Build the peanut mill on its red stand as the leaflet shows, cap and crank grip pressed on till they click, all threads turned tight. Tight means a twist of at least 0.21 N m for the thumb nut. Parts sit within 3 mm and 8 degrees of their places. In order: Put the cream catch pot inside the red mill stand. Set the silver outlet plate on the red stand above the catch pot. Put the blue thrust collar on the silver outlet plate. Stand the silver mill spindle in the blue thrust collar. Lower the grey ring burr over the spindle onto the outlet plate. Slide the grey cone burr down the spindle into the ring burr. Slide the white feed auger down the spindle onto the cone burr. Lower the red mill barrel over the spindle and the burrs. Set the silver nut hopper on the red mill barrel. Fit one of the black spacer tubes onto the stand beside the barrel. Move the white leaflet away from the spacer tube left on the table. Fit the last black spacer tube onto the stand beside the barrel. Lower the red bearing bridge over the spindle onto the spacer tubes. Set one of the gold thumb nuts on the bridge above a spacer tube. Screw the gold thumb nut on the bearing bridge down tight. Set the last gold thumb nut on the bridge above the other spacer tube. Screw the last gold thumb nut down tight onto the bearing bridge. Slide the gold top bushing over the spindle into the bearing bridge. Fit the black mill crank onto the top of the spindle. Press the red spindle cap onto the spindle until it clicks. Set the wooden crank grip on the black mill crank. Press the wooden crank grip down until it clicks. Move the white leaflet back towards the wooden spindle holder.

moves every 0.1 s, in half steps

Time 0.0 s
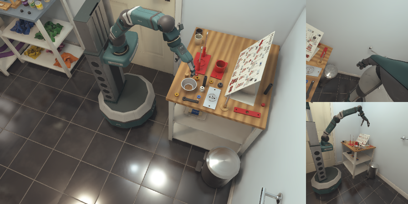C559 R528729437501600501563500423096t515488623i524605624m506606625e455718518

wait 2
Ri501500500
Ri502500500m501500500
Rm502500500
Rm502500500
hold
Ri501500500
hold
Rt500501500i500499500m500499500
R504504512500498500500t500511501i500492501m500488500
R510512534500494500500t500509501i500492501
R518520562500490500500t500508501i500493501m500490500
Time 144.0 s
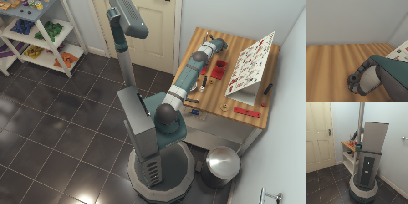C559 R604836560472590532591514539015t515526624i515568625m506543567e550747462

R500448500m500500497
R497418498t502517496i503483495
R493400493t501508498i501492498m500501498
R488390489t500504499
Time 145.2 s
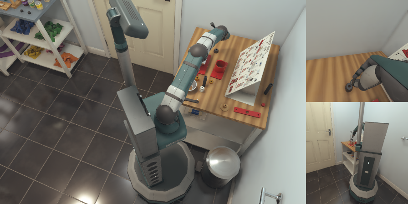C559 R602808558472590532591514539000t515535624i516557626m506544574e546727456

R506540509t500476500i499524500
R507562510t500483500
R506574509
R504568505
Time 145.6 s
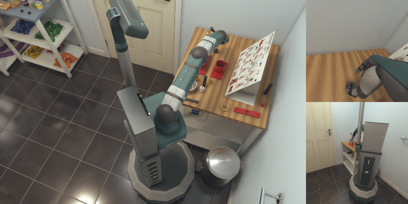C559 R603821560472590532591514540031t515515624i515579626m506544574e548735459

R502552501
R501532498
R501518498
R500510500
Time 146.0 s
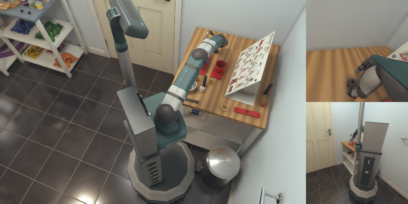C559 R603827560472590532591514539032t515514624i515579626m506544574e549740461

R500506500
hold
hold
hold
R500516500
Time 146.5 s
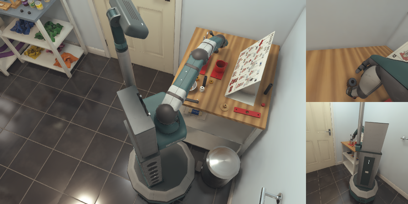C559 R603828560472590532591514539032t515514624i515579626m506544574e549741461

R500534500
R501542498
R501536498
R501522498
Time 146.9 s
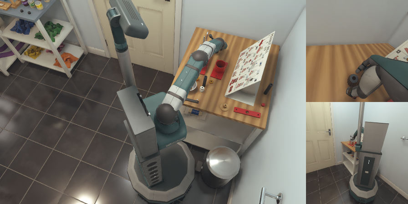C559 R603836559472590532591514539032t515514624i515579626m506544574e550745462

hold
hold
Rt500506500i500495500
hold
Ri500495500
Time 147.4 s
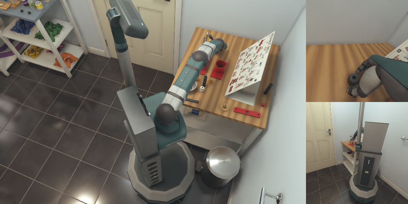C559 R604836559472590532591514539026t515518624i516575626m506544574e550746462

Rt500504500i500494500
Rt500504500i500494500
Rt500504500i500494500
Rt500504500i499500500
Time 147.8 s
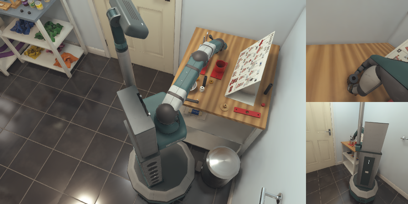C559 R604836559472590532591514539019t515523625i515570626m506544574e550746462

Rt500499500i500498500
Rt500506499i500491498m500500499
Rt501513497i502484496m500500497
Rt501519495i502481494
Rm500500497
Rt502519495i503482494m500500497
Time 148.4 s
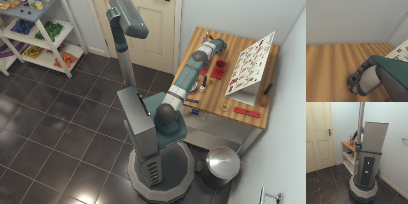C559 R604836559472590532591514539016t515524624i515567625m506544570e550746462

Rm500500497
Rt501519495i503482495m500500497
R500496500
R500476500m500500497
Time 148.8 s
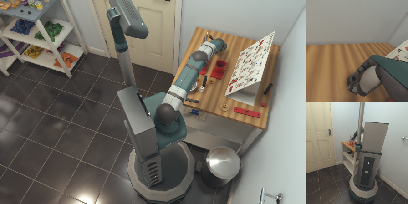C559 R604836559472590532591514539016t515524624i515567625m506544567e550746462

R500452500
R500424500t502518495m500500497
R500408497
R496396495
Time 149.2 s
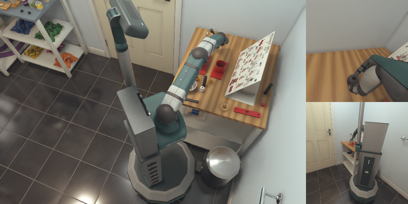C559 R604820559472590533591514539016t515524624i515567625m507544564e549737460

R493392493m500501499
R491392491
R488392489
R484394484
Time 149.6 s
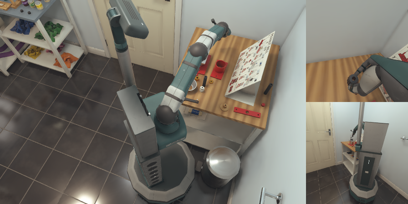C559 R602798557472590533591514539017t515524624i515567625m507545563e545724455

R479394481500498500500
R472400473
R464406465
R453418452499498502500
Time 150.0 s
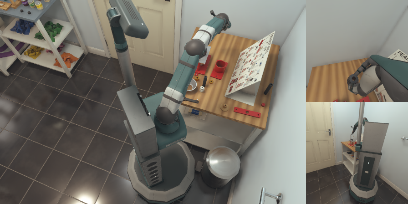C559 R596778551472590533591513540017t515524624i515567625m507545563e540711448

R444430441497496500500
R437444433
R434452431500496500500
R434456431500496500500
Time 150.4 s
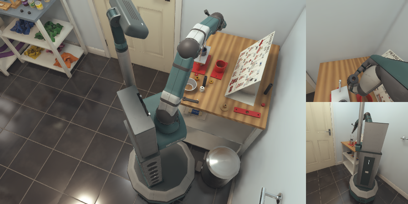C559 R583767538472590532590513543017t515524624i515567626m507545563e530696434

R437460436497496500500
R448468449
R461478462499498502500
R478492479
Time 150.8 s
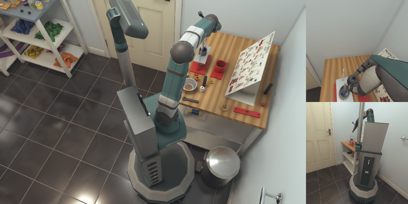C559 R573761528471590532589513544017t515524624i515567626m507545563e522688422

R492502494
R499508502
R500508500t503518495
hold
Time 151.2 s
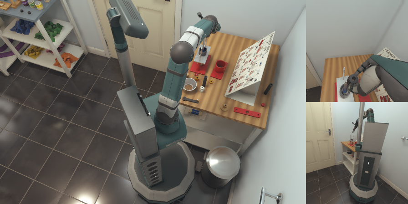C559 R573762527470590531589514544017t515524624i515567626m507545563e521687422

hold
hold
R501516506496500502500
R500530510495500504500
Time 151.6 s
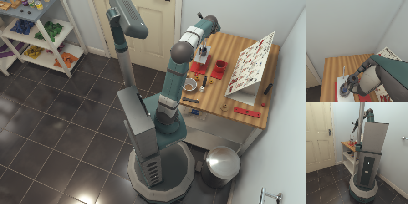C559 R573764528469591530589516544017t515525624i515567626m507545563e522688422

R500534510
R499526504
R498522499
R500522500
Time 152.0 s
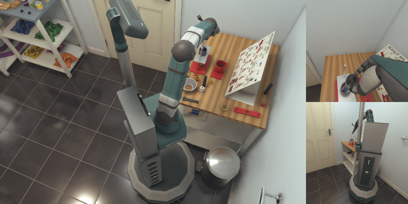C559 R573770529469590529588516544016t516525624i515567625m507545563e523689425

R500524500
R500522500t500514496i502485495
R500514500
Rt498492504i498508504m500499511
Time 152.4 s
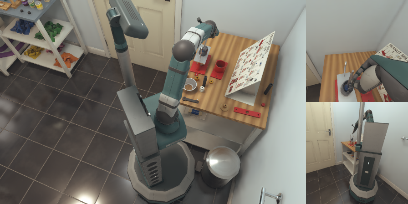C559 R573774529469590529588516544000t516539620i517551621m507545563e524690427

Rt498493504i498507504
Rt499496503
Rt500503501i500499501
R500500500t500505500i500497500
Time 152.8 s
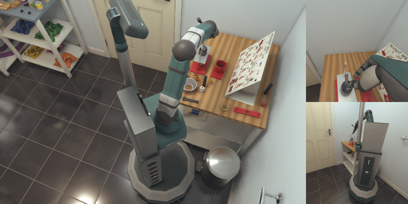C559 R573774529469590529588516544001t515534624i516558625m507544574e524690427

Rt500505500i501496500
Rt500504500i501496500
Rt500500501i500499500
R502502501499494494500t500484500i499517500
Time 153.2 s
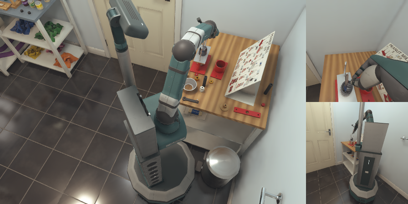C559 R573774529469591529588516544000t515538625i517554625m507544574e524690427

R500508503499484487500t500477500i499524500
R499526504499478484500
R500548507500478483500i499510500
R501558506499484487500
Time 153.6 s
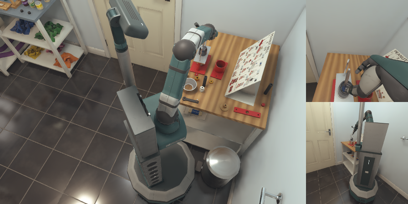C559 R573781530476594524582507556028t515517624i515577626m507544574e525691428

R500558503500490493500t500499500
R500540500
R498524499
R501512498500500500500
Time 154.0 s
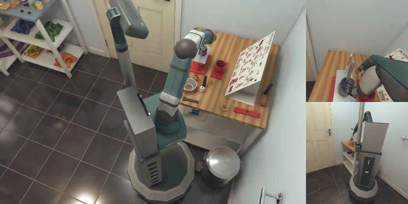C559 R573788530477594523581505558029t515516624i515577626m507544574e527693432

R501508498
hold
hold
hold
R499514504497496500500
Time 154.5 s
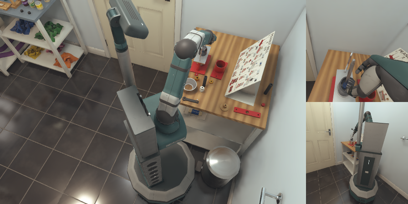C559 R573789530477594523581505558029t515516624i515577626m507544574e527693432

R499528509494494498500
R497536508494494498500
R498532503
R500528500
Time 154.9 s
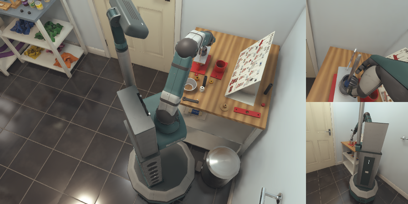C559 R573795531477595519579507561029t515516624i515577626m507544574e528696436

R500526500500500500500
R500518500
hold
hold
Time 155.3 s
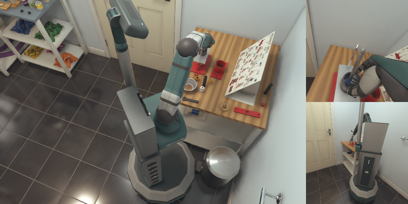C559 R573799531477595519579507561029t515516624i515577626m507544574e529697437

Rt500506500i500494500
hold
Ri500494500
Rt500505500i500493500
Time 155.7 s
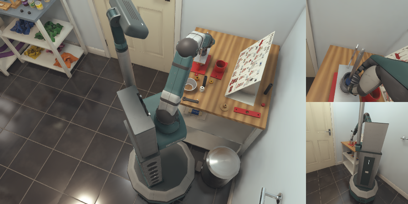C559 R573799531477595519579507561021t515521625i515571626m507544574e529697437

Ri500493500
Rt500502499i501496499
Rt501509498i502490497m500500498
Rt501516496i502484495m500500497
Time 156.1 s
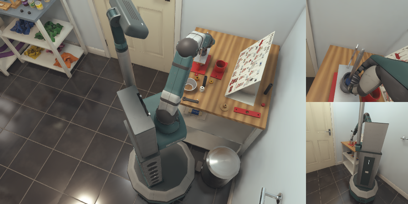C559 R573799531477595519579507561019t515522624i516568625m507544573e529697437

Rt501519496i502482495m500500497
Rt501519495i502482495m500500497
Rt502519495m500500497
Rm500500497
